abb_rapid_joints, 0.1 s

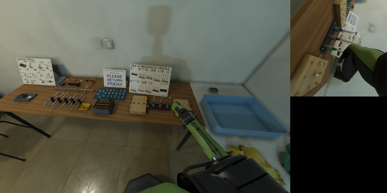R joints -7 36 98 -30 -34, 531 -436 115, 51 -72 -47, 80 60 -4, 4, tips 18 32 105, 18 59 106, 6 43 73, -10 40 65. Torso joints 760. Base. Head -17 45. Camera 127 -24 737, 67 -20 -71, -29 -96 0
MoveAbsJ [-6.5,36.3,98.3,-29.7,-34.2], vmax, fine, tool0;
g_MoveTo 4.5;
Set_thumb [17.7,31.9,105.3];
Set_index [18.5,59.4,106.4];
Set_middle [6.4,43.4,72.8];
Set_ring [-9.9,40.3,64.9];
Set_torso [759.8];
Set_base [0.0,0.0,0.0];
Set_head [-16.8,45.3];

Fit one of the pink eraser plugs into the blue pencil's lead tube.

MoveAbsJ [-10.0,36.8,87.1,-2.6,-42.2], vmax, fine, tool0;
g_MoveTo 5.0;
Set_thumb [17.3,32.4,106.5];
Set_index [18.1,61.8,107.7];
Set_middle [5.9,43.4,74.4];
Set_ring [-9.9,40.2,66.0];
Set_base [-0.1,0.0,0.0];
